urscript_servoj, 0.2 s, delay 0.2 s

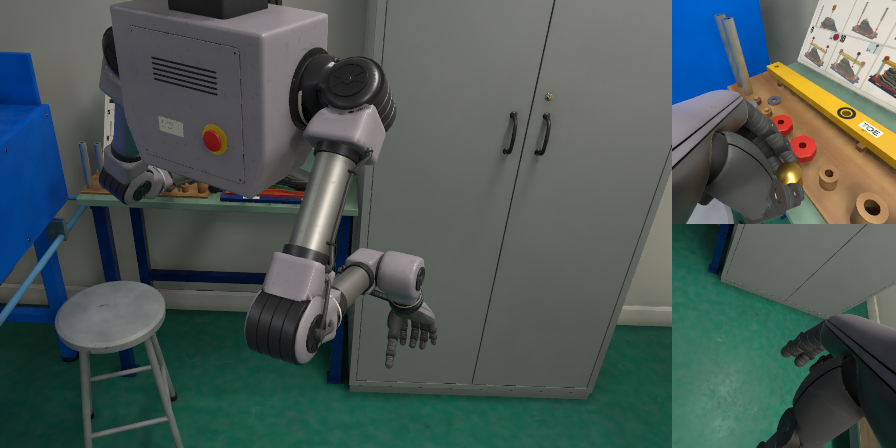R joints -50 6 130 0 -59 0, 142 -299 848, -28 -9 -96, 96 6 -29, 96, tips 15 -12 123, 26 105 124, 5 106 125, -16 106 122, -40 102 103. L joints 2 23 72 -23 -63 124, 453 580 850, 46 12 -88, 25 -97 0, 16, tips 15 -30 124, 22 -62 126, 5 -61 125, -12 -43 56, -28 -39 52. Torso joints 565. Base. Camera -737 -622 1691, 75 41 -51, 50 -86 4
servoj([-0.8790, 0.1060, 2.2731, 0.0000, -1.0383, 0.0000]) # right
rq_move(0) # right
set_thumb([0.015, -0.012, 0.123]) # right
set_index([0.026, 0.105, 0.124]) # right
set_middle([0.005, 0.106, 0.125]) # right
set_ring([-0.016, 0.106, 0.122]) # right
set_little([-0.040, 0.102, 0.103]) # right
servoj([0.0427, 0.4066, 1.2569, -0.3938, -1.0951, 2.1705]) # left
rq_move(211) # left
set_thumb([0.015, -0.030, 0.124]) # left
set_index([0.022, -0.062, 0.126]) # left
set_middle([0.005, -0.061, 0.125]) # left
set_ring([-0.012, -0.043, 0.056]) # left
set_little([-0.028, -0.039, 0.052]) # left
set_torso([0.565])
set_base([0.000, 0.000, 0.0000])

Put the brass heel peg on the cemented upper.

servoj([-0.8777, 0.1029, 2.2728, -0.0002, -1.0391, -0.0024]) # right
servoj([0.0420, 0.3288, 1.4487, -0.3997, -1.1699, 1.9629]) # left
rq_move(252) # left
set_thumb([0.018, -0.054, 0.115]) # left
set_index([0.021, -0.047, 0.121]) # left
set_middle([0.005, -0.049, 0.120]) # left
set_little([-0.027, -0.040, 0.051]) # left
set_base([0.000, 0.000, -0.0001])
